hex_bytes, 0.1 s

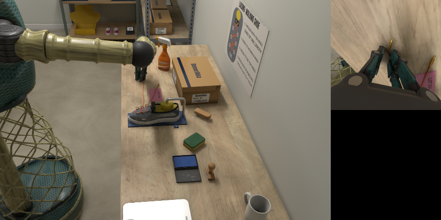R -121 1012 1557, -6 99 -10, 84 0 -54, 20. Base. Camera 1032, 2 63 77, 100 -4 0

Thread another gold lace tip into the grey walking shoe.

800800800800800800D1C800800800
